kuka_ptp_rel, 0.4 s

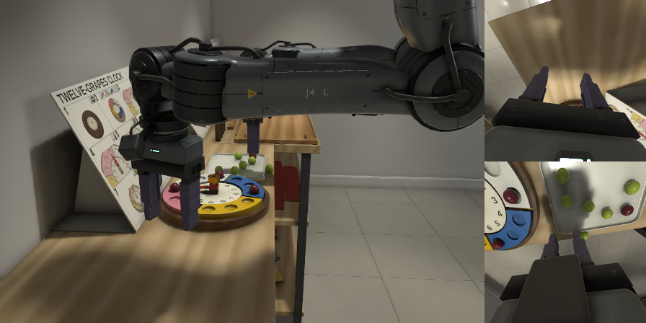R joints -19 1 -3 110 -1 -91 -11, 322 -225 88, 0 1 -100, 26 -97 -1, 30. L joints -20 -10 15 117 -39 -97 -78, 300 250 122, 0 0 -100, 99 -16 0, 59. Torso joints 669. Base. Camera 14 746 403, 31 -89 -33, -94 -33 0

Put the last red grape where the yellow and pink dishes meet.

R: PTP_REL {A1 7.71, A2 -3.91, A3 18.15, A4 -7.02, A5 -4.39, A6 -0.25, A7 -14.18}
